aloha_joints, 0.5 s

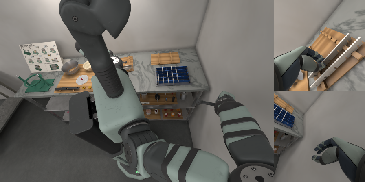R joints 152 36 28 128 18 8 -40, 482 -133 302, 15 9 -99, 85 49 17, 14, tips 13 26 105, 20 53 106, 5 52 106, -9 34 55. L joints 74 121 57 105 18 32 -44, 139 648 36, -1 1 -100, -27 -96 0, 1, tips 12 -31 105, 21 -44 105, 6 -44 105, -8 -34 55. Torso joints 830. Base. Camera 85 -301 862, 9 58 -81, 93 -34 -13
[1.295, 2.118, 0.991, 1.833, 0.319, 0.563, -0.766, 0.01, 0.012, -0.031, 0.105, 0.021, -0.044, 0.105, 0.006, -0.044, 0.105, -0.008, -0.034, 0.055, 2.654, 0.631, 0.484, 2.227, 0.317, 0.137, -0.695, 0.17, 0.013, 0.026, 0.105, 0.020, 0.053, 0.106, 0.005, 0.052, 0.106, -0.009, 0.034, 0.055, 0.830, 0.000, 0.000, 0.000]

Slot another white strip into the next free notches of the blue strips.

[1.253, 2.199, 1.154, 1.909, 0.463, 0.552, -0.737, 0.00, 0.012, -0.034, 0.104, 0.020, -0.041, 0.105, 0.005, -0.045, 0.104, -0.008, -0.034, 0.053, 2.654, 0.633, 0.484, 2.228, 0.317, 0.137, -0.696, 0.17, 0.012, 0.026, 0.105, 0.020, 0.053, 0.106, 0.005, 0.052, 0.105, -0.009, 0.034, 0.055, 0.830, 0.000, 0.000, 0.000]
